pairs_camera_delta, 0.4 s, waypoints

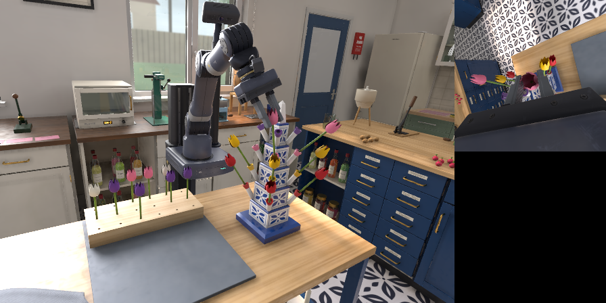R 121 -82 705, 44 89 12, -83 45 -34, 29. Base. Camera 553, 5 -94 -34

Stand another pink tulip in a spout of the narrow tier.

position x=+10 y=+31 z=+11 rotation rx=+6.5 ry=-2.7 rz=+1.4 grip=-2 | base forward=-1 left=+0 turn_left=+0.0
